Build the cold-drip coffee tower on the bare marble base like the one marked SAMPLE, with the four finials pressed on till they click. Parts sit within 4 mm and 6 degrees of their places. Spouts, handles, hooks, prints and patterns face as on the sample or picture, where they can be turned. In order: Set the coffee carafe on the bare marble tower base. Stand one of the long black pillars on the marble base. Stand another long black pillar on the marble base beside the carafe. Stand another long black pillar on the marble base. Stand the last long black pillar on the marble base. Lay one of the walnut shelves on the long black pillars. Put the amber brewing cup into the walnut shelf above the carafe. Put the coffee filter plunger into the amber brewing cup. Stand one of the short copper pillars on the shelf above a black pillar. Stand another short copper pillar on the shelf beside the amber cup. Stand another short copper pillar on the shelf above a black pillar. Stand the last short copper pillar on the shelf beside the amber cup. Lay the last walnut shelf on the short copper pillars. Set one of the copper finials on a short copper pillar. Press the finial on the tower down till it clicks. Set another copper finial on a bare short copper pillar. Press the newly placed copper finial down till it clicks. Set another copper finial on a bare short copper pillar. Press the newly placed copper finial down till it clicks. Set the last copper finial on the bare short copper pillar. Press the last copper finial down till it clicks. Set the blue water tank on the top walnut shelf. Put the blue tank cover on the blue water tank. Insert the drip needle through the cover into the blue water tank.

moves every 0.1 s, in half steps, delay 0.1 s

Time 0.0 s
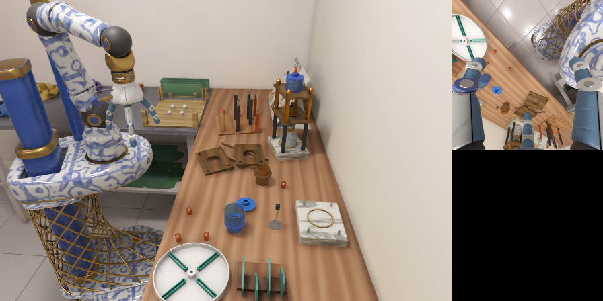C532 R430608455500600500475500597142t500418647i571541647m429541647e363539500

hold
R500494500
R500482500e500484500
R500468500e500466500
R500456500e500456500
R500448500e500456500
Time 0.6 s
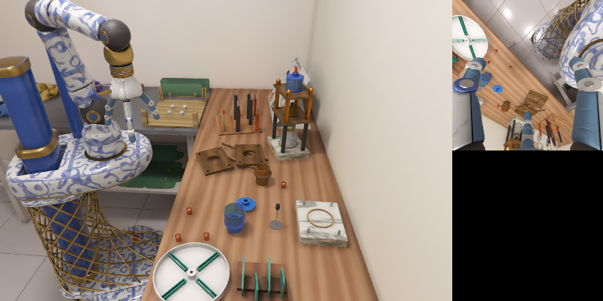C532 R430601455500600500475500597142t500418647i571541647m429541647e363533500

R500450500e500458500
R500456500e500458500
R500460500e500458500
R500458500e500458500
R500460500e500458500
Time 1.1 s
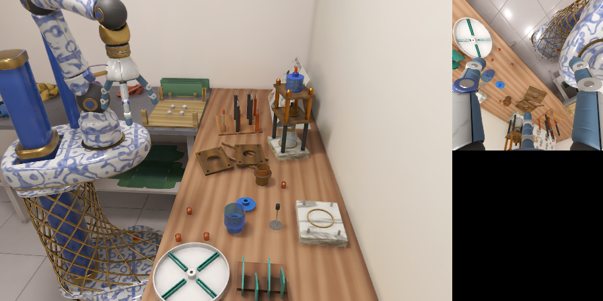C532 R430589455500600500475500597142t500418647i571541647m429541647e363522500

R500468500e502458500
R500484500e502470500
hold
hold
hold
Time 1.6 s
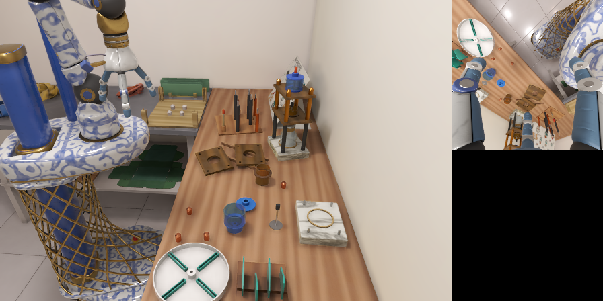C532 R430585455500600500475500597142t500418647i571541647m429541647e363516500

hold
hold
B500498499
B500493497
B501487495
B502481493
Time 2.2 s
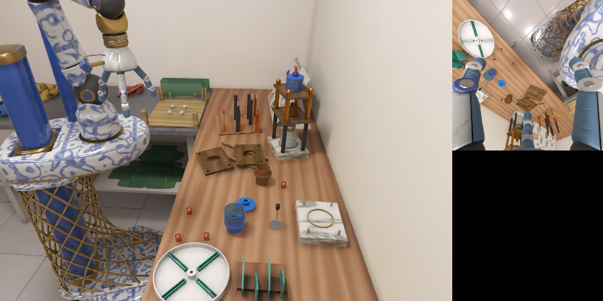C532 R430585450500600500476500597142t500418647i571541647m429541647e364516497

B502475490
B502470487
B502465486
B502460484
B502456482
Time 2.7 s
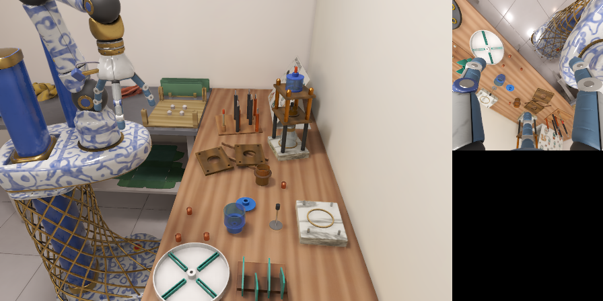C532 R432585432500600500480500598142t500418647i571541647m429541647e368516481

B503452480
B503448479
B503446478
B503444478
B503442477
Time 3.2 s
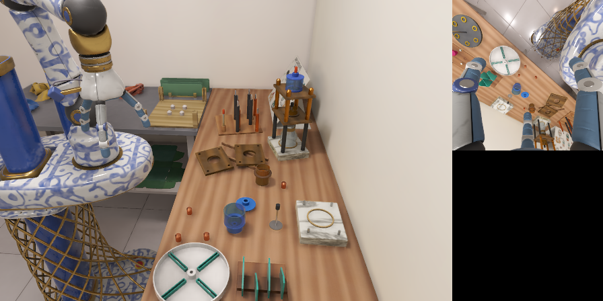C532 R434585400500600500488500599142t500418647i571541647m429541647e374516454

B503441476
B503442476
B503442477
B503443477
B503445478
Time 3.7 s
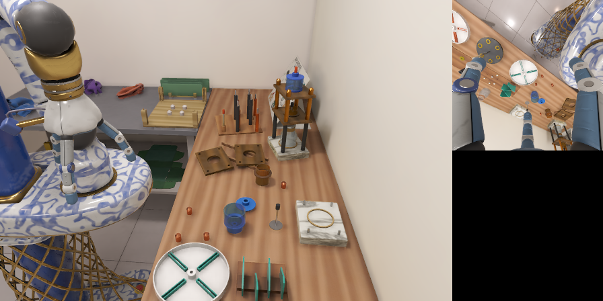C532 R433585364500600500497500600142t500418647i571541647m429541647e378516423

B502448479
B502451480
B502455482
B503460484
B503465486
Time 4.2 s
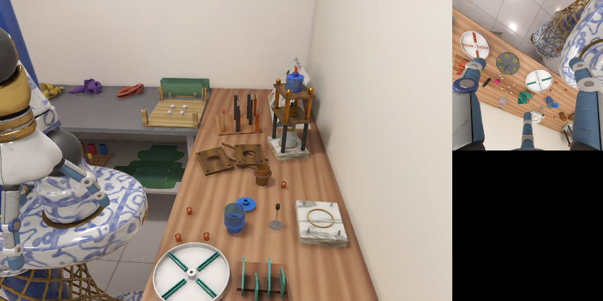C532 R430585335500600500504500600142t500418647i571541647m429541647e379516398

B502470487
B501474489
B501480492
B501486495
B501492497
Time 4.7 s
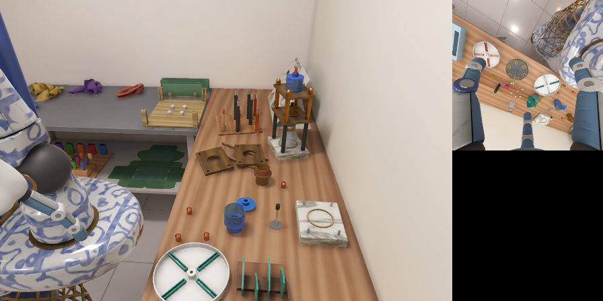C532 R427585321500600500508500600142t500418647i571541647m429541647e379516386

hold
hold
hold
hold
hold
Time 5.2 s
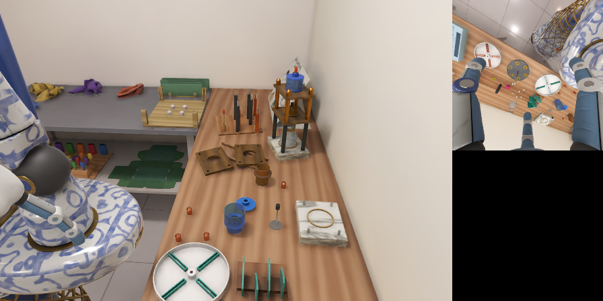C532 R427585320500600500508500600142t500418647i571541647m429541647e379516385

R512496502
R528496504t500503500i498499500m502499500
R553510508t500508500i493496500m507496500
R575530513t500512500i490494500m510494500
R589546516500502498500t500510500i491495500m509495500
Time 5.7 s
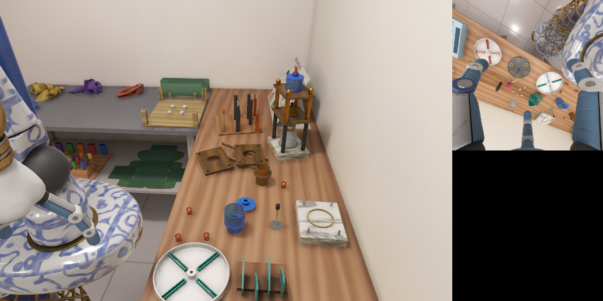C532 R438587322499600500508500600131t500426647i564537647m436537647e386514383

R595554514t500508500i491495500m509495500
R595556514498502498500t500506500i491495500m509495500
R595558514498502498500t500505500i491495500m509495500
R593558516499504496500t500506500i491495500m509495500
R595560514t500507500i491495500m509495500
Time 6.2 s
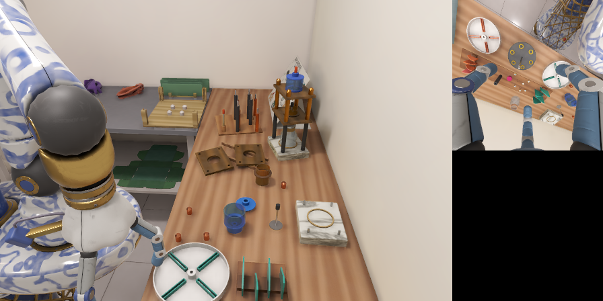C532 R463602326500600500510500599102t500438647i550529647m450529647e409514381

R597560515499502496500t500508500i491494500m509495500
R597562515499502496500t500508500i490494500m510494500
R595560514499504496500t500508500i491495500m510494500
R595560514499504496500t500508500i496498500m504497500
R595560514499502496500t500508500i496498500m504498500
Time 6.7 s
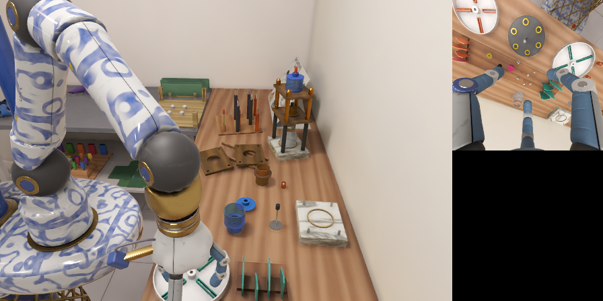C532 R489619331502600500513500599074t500450647i537522647m463521647e433521380

R593560516499502496500t500502499i498499499m502499499
R595558514499504496500t500512498i481489495m518490495
R595558514499504496500t500502500i499499500m501500500e577554502
R597558515499502496500t500503500i499499500m501500500e572558503
R599558517499502496500i508505502m492504502e569564500
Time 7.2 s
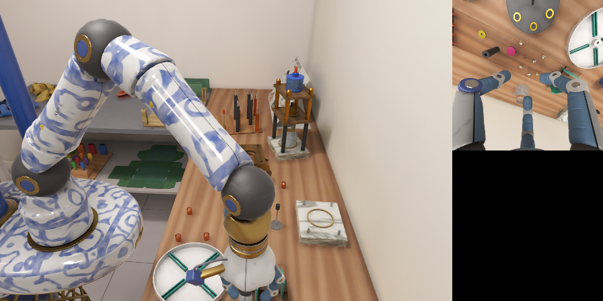C532 R516637335503600499516501599059t500459646i531518646m469518646e455536380

R597554517499502496500e565566498
R599554517499502496500e561574495
R601552517e560582493
R601550515499502496500e554588490
R597542517e547590487
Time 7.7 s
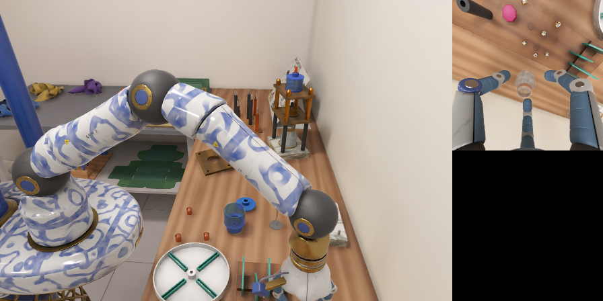C532 R543651340505600498518501598065t500459646i535520647m465520647e472557378

R587534515e541594484
R565522512501500496500
R542512506
R518504501
R506500499
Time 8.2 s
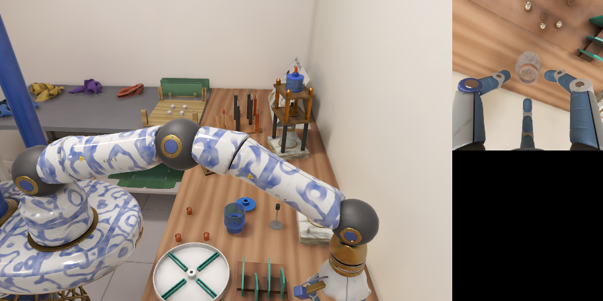C532 R555655342506600498519501598065t500459646i535520647m465520647e478575374

hold
hold
hold
R502512502
R504528503
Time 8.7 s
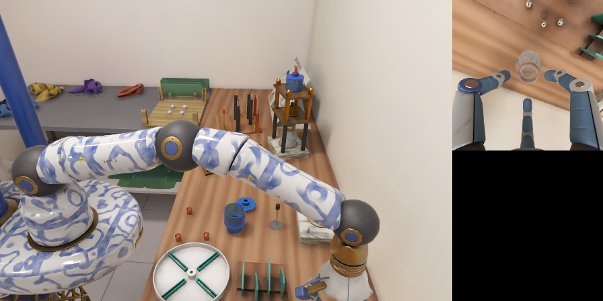C532 R555657342506600498519501598065t500459646i535520647m465520647e479575374

R506544503
R504552501
R500542500
R500530500
R500514500
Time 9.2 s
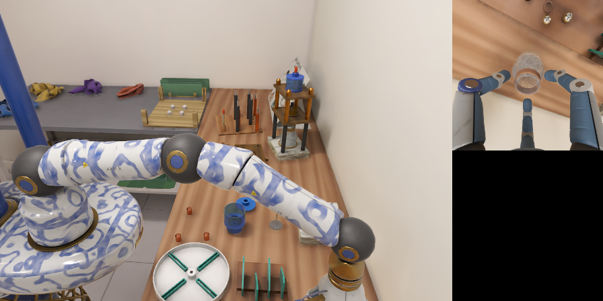C532 R556667342506600498519501598065t500459646i535520647m465520647e480582373

R500504500
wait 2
Rt500502501i497498500m503499500
Rt500504501i495497500m505498500
Rt500505500m505497500
Rt500506500i495497500m505497500
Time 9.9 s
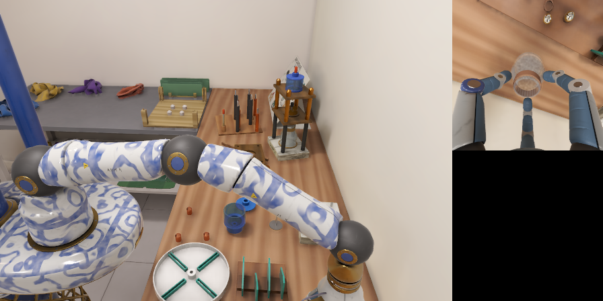C532 R556667342506600498519501598057t500463647i531518647m469518647e480582373

Rt500506500i495497500m505497500
Rt500505500i495497500m505497500
Rt500506500i495497500m505497500
Rt500501500i499499500m505497500
Rt500504498i496497498m504498498
Rt500510496i488492495m511494495
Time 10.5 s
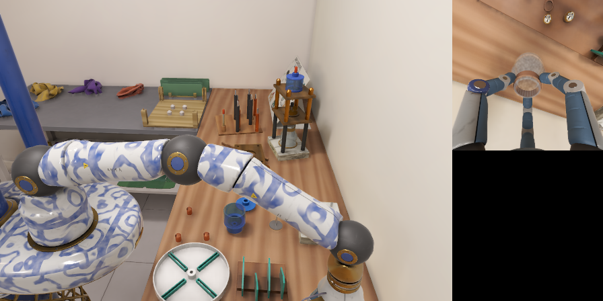C532 R556667342506600498519501598045t500468647i527516647m475515647e480582373

Rt500516494i481489491m517490491
Rt500517494i479488490m519489491
hold
Ri480488491
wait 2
R498486500
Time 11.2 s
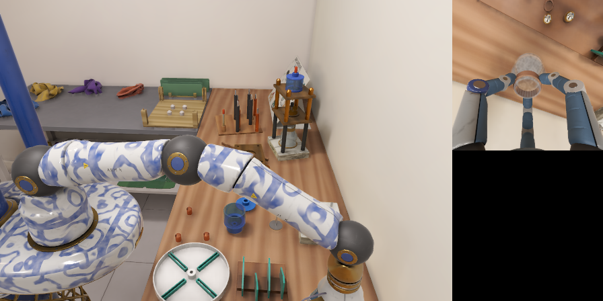C532 R556667342506600498519501598042t500470646i525515646m476514646e480582373

R494470497500502500500
R483448493500506500500
R468428487500512500500
R448418480500518500500
R433418476500522500500e464406521
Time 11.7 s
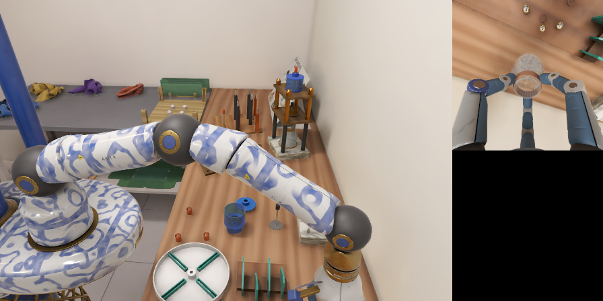C532 R548651339507600497529501596042t500470646i525515646m476514646e476566376

R423420472500526500500
R419426471500528500500
R416436469502528502500
R412444468502526502500
R414458469500522502500
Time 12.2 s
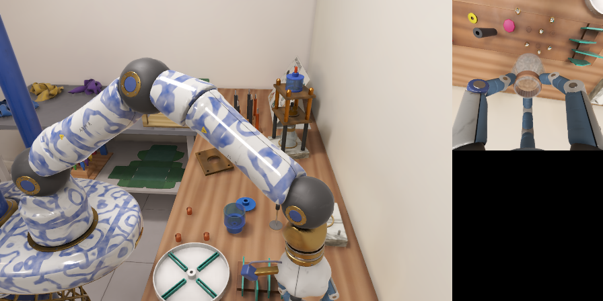C532 R525634331507600496551500586042t500470646i525515646m476514646e462544379

R419474471500518502500
R441492477500512502500
R462502484500508502500i480487491e489490504
R483502493
hold
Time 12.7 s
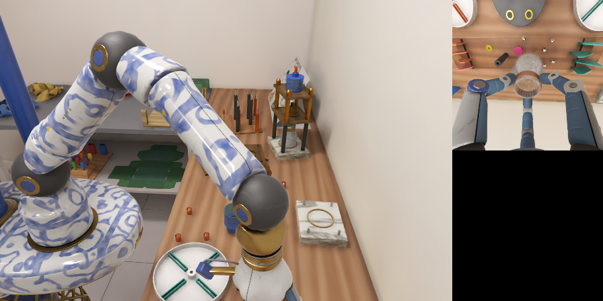C532 R514632327506600495558500582042t500470646i526515646m476514646e456537380

R498500500500500502500
hold
hold
B500504500
B500510500
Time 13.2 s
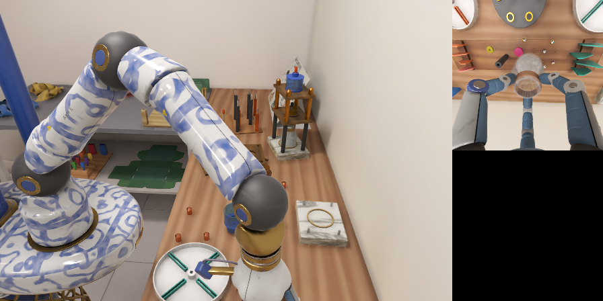C532 R514632327505600495558501582042t500470646i526515646m476514646e456537381

B500518500
B500525500
B500533500
B500538500
B500543500
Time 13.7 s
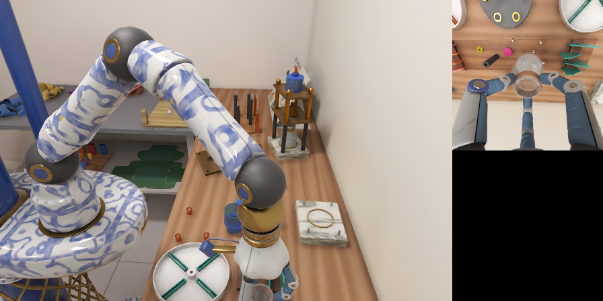C532 R515632344505600495558501582042t500470646i526515646m476514646e457537395

B500548500
B500551500
B501554500
B501556500
B500557499
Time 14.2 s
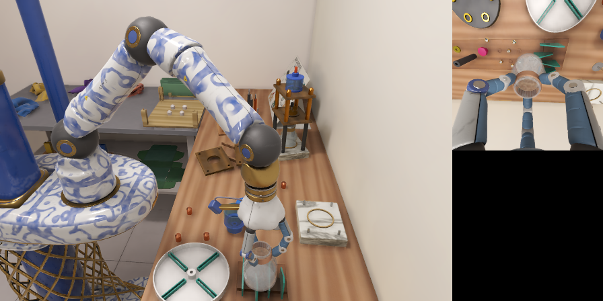C532 R518632370505600495558501582042t500470646i526515646m476514646e460537423

Ri481486491m518490492 B500555499
B500554500
B500552500
B500550500
B500544500
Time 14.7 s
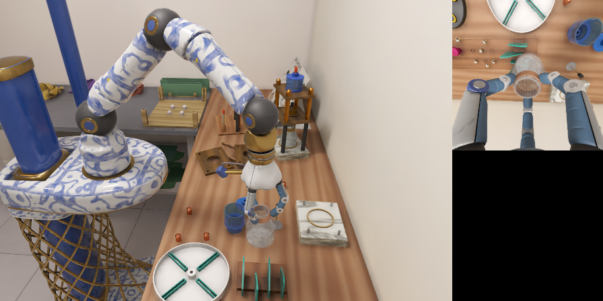C532 R520632399505600495558501581042t500470646i526515646m476514646e463537452

B500538500
B500533500
B500527500
B500520500
Ri480487491m517489493 B500513500
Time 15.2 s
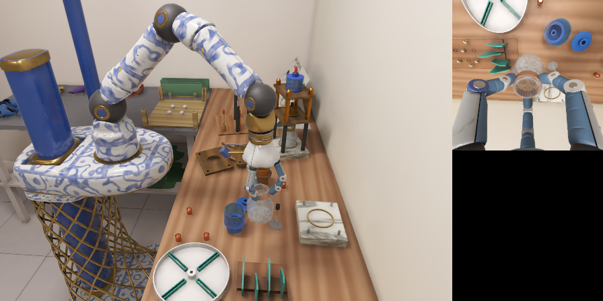C532 R522632416505600495558501581042t500470646i526515646m476514646e464537468

B501506500
B505505500
B512510500
B521518501
B529525501
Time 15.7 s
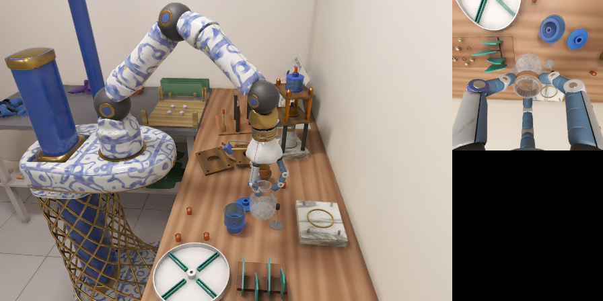C532 R527632420505600495558501582042t500470646i526515646m476514646e469537473

B535530501
B537533501
B538535501
B538534501
B536531501
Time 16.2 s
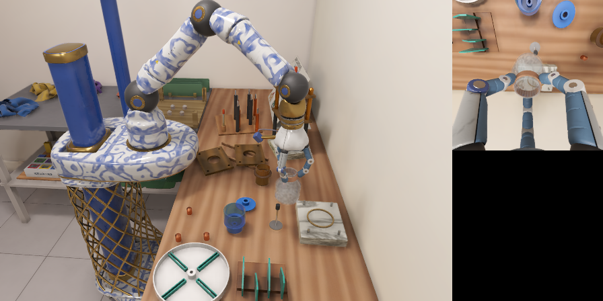C532 R548632437505600495558501582042t500470646i526515646m476514646e491537489

B530526500
B523520500
B515513500
hold
hold
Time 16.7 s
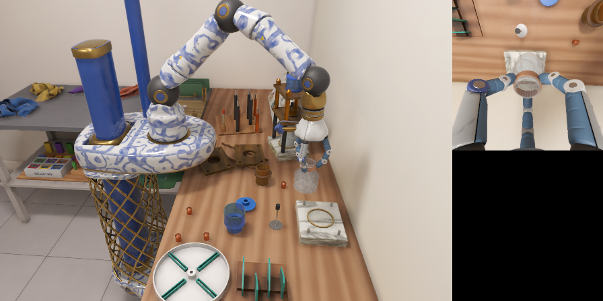C532 R560632445505600495558501582042t500470646i526515646m476514646e502537498

hold
hold
hold
hold
hold
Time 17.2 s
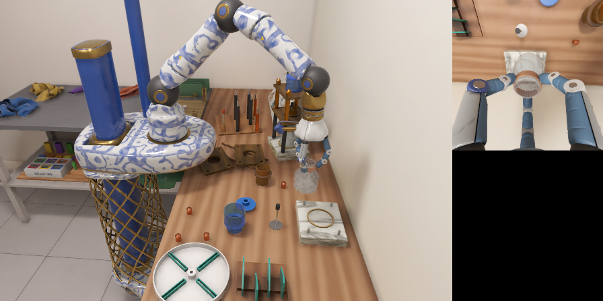C532 R560632445505600495558501582042t500470646i526515646m476514646e502537498

R507492497
R515490492
R531514484
R546544479
R552562476
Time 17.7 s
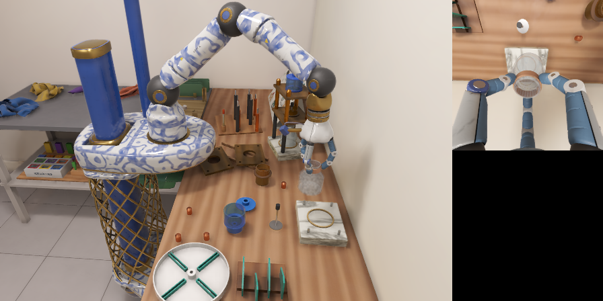C532 R566636442505600495558501582042t500470646i526515646m476514646e507543494

R550566475
R537554481
R524534488
R511514494
hold
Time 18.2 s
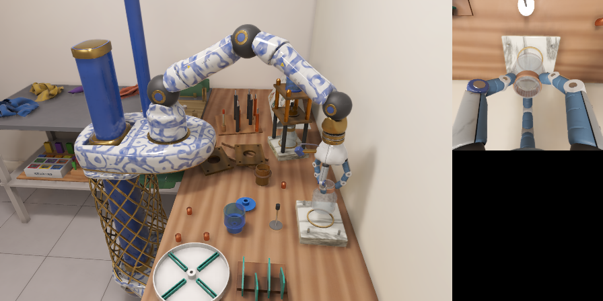C532 R575647437505600496558501582042t500470646i526515646m476514646e515554489

hold
hold
hold
R500512502
R501524504
R501536504
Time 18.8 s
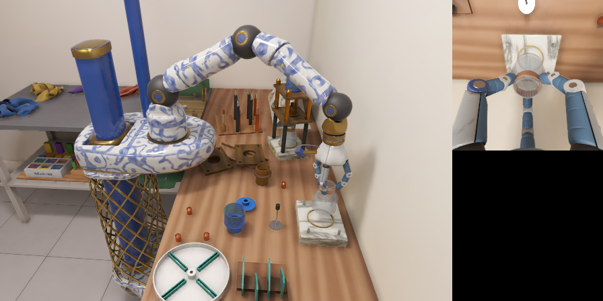C532 R575649438505600495558501582042t500470646i526515646m476514646e515555489

R501540504500498502500
R500538502e514522502
R500532502500500500500e510518503
R498524502
R500516500
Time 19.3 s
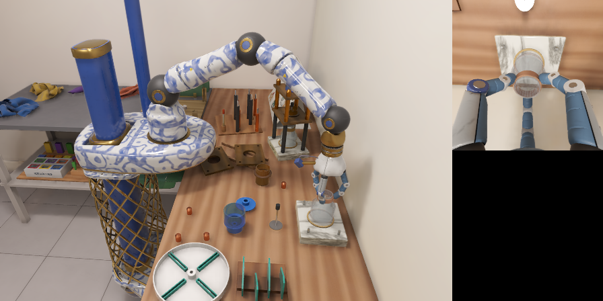C532 R575659439504600495557501582042t500470646i526515646m476514646e518560489

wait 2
Rt501512496i485490494m513491494
Rt500504499i495497499m504497499
Rt500499500i501500500m500501500
R500504500t500499500i501501500m499501500
Rt500499500i501501500m499501500
Rt500498500i502501500m498501500
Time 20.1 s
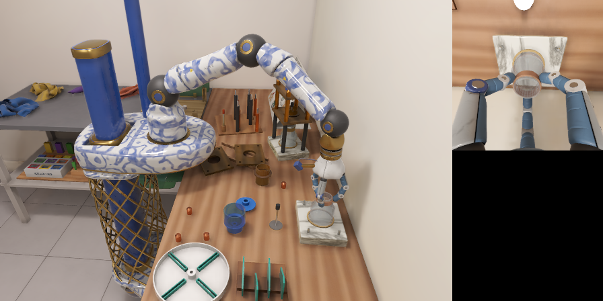C532 R575660438504600495557501582046t500467647i527516647m475515647e518561488

Rt500495500i505503500m494504500
Rt500491500i507504500m491505500
R500500500t500495500
hold
hold
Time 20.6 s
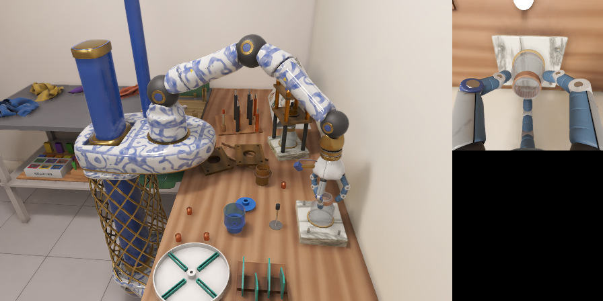C532 R575661438504600495557501582063t500460647i534520647m466520647e518561488

hold
R500486500
R500470502t500503500i497499500m502499500
R494456515t500508500i493496500m507496500
R487450532500502500500t500512500i490494500m510494500
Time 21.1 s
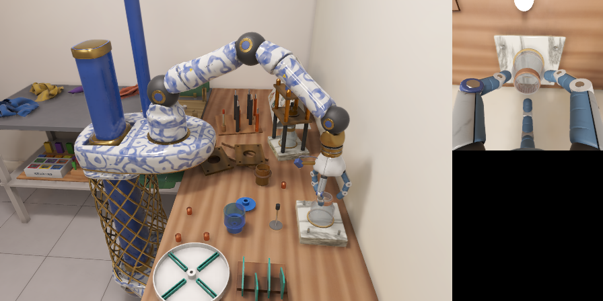C532 R575655440505600495557501582058t500463647i532519647m467519647e516557490

R476452561500506500500t500512500i490494500m510494500
R467462584500512500500t500502499i497498499m503499499
R461470597502518500500t500507498i491495497m509495497e463442573
R458474603502522498500t500503500i496498500m504498500e460448575
R460478603502524498500t500504499i495497499m505497499
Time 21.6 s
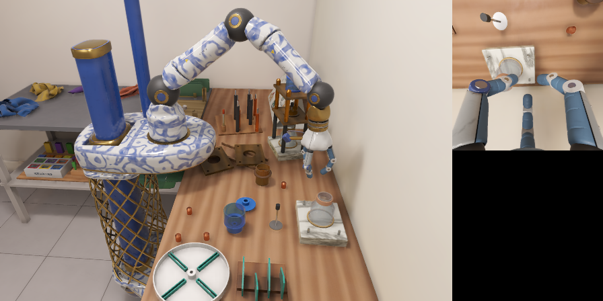C532 R566645461505600495567500574032t500476646i520512645m479512645e507542506

R460480603502524500500t500499501i501501501m498501501
R460482603502526500500t500502500i498499500m502499500
R460484603502526500500t500507497i491495496m509495496
R458486605504528501500t500501500i499499500m501499500
R460488603504528499500t500497502i503502502m497501502e447476555
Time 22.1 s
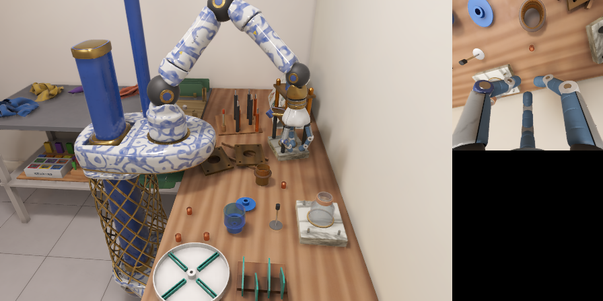C532 R555641489505600495583498556021t500480644i515509644m485509644e493531522

R460488605502530498500t500496502i506503503
R459488607502530500500
R459488607504530501500m499501500
R460490605504532499500
R460492603502532498500
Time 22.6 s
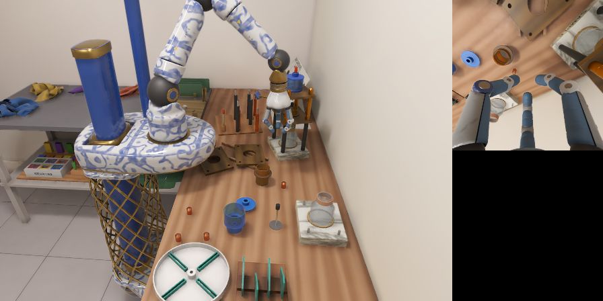C532 R542638520506600495596496528031t500476646i521512647m479512646e477526535

R458492605502530498500
R458492605504530499500e448498539
R459492607504532499500
R460494605504530499500
R459494607504530499500
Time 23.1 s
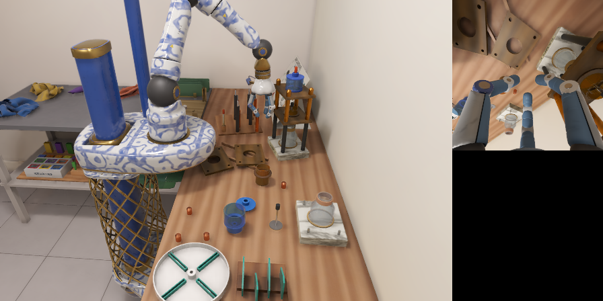C532 R531636548506600496600494500031t500476646i521512647m479512646e463526545

R458496605504528501500
R460498603504526501500
R460498605504526499500e455522542
R458500605502526498500
R457502607502524498500
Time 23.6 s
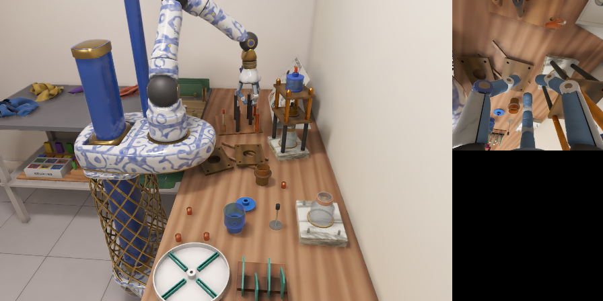C532 R521635573506600495597493477031t500476646i521512647m479512646e451531556

R460504603504522499500
R461504595504518501500
R465506586502516500500
R474506565502510500500
R484504538502506500500e487516518
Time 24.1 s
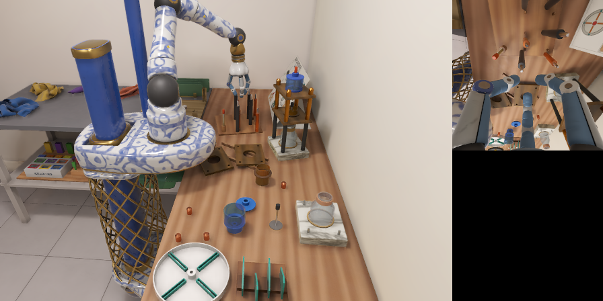C532 R511637598506600495592493461031t500476646i521512647m479512646e444538565

R493502517
hold
hold
hold
hold
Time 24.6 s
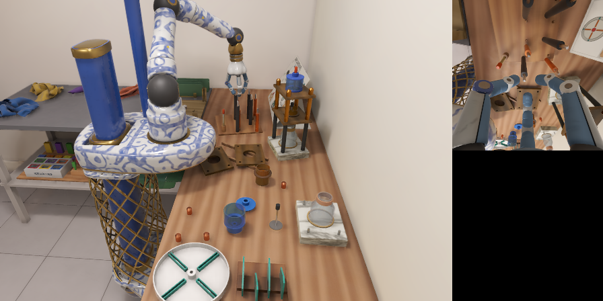C532 R510637599505600496592493461031t500476646i521512647m479512646e443540566

R497508491
R493520483
R493538483
R496552489
R499556494
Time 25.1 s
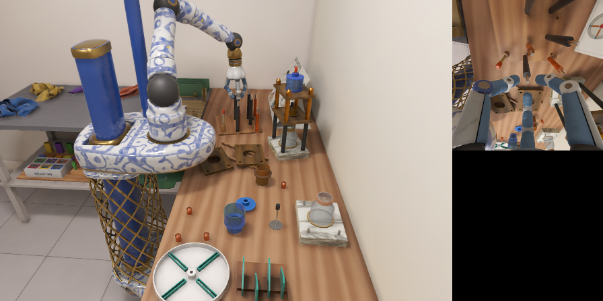C532 R509646596505600496592493461031t500476646i521512647m479512646e444541567

R500554498
R500544498
R500528500
R500514500
hold
